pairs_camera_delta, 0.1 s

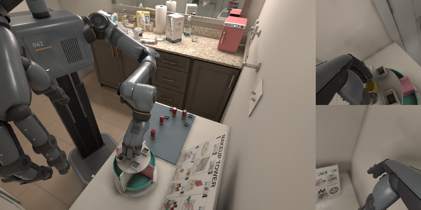R -147 34 239, 12 60 79, 24 76 -61, 96, tips 17 -13 122, 29 106 123, 6 107 125, -18 107 121. L -96 171 625, -4 73 68, 29 -64 71, 32, tips 17 -22 123, 26 -71 124, 6 -71 124, -13 -41 66. Camera 769, 3 -74 -68

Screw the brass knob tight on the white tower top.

R: position x=+0 y=+1 z=+0 | L: position x=-1 y=+1 z=-2 rotation rx=+0.5 ry=-19.6 rz=-17.7 grip=-1 thumb thumb_x=+0 thumb_y=+0 thumb_z=+0 index index_x=+0 index_y=+0 index_z=+0 middle middle_x=+0 middle_y=+1 middle_z=+0 ring ring_x=+0 ring_y=+0 ring_z=+0
